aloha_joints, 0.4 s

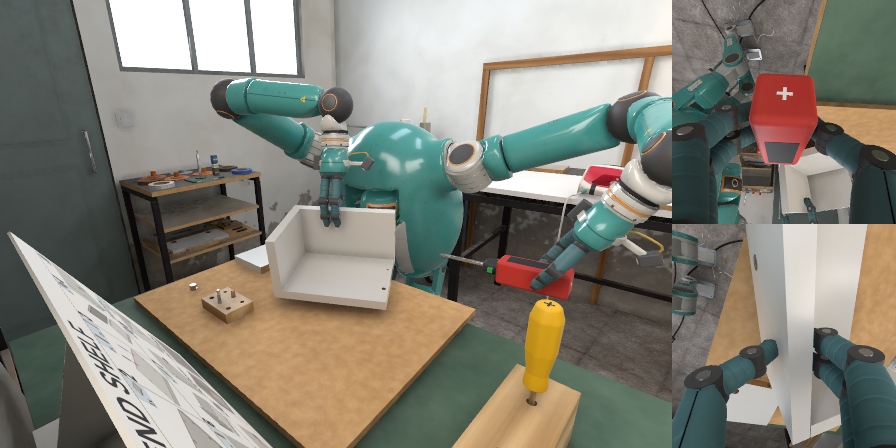R joints 141 44 -82 113 108 -81 81, 392 34 158, 18 6 -98, 94 30 19, 12, tips 0 -12 143, 12 17 147, -12 17 147. L joints 73 117 -56 95 -38 86 -10, 386 435 115, -9 -51 -86, 99 -16 0, 35, tips 0 25 144, 12 -27 146, -12 -27 146. Torso joints 392. Base. Camera 1002 434 391, -80 -51 -32, -54 84 -3
[1.266, 2.040, -0.971, 1.665, -0.655, 1.507, -0.180, 0.28, 0.000, 0.025, 0.144, 0.012, -0.027, 0.146, -0.012, -0.027, 0.146, 2.463, 0.773, -1.426, 1.975, 1.878, -1.415, 1.412, 0.09, 0.000, -0.012, 0.143, 0.012, 0.017, 0.147, -0.012, 0.017, 0.147, 0.392, 0.000, 0.000, 0.000]

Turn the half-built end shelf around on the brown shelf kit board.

[1.268, 2.044, -0.969, 1.665, -0.651, 1.510, -0.180, 0.16, 0.000, -0.005, 0.131, 0.012, -0.001, 0.137, -0.012, 0.000, 0.136, 2.492, 0.745, -1.479, 1.996, 1.868, -1.393, 1.659, 0.00, 0.000, 0.005, 0.137, 0.012, -0.010, 0.132, -0.012, -0.012, 0.132, 0.391, 0.000, 0.000, 0.000]
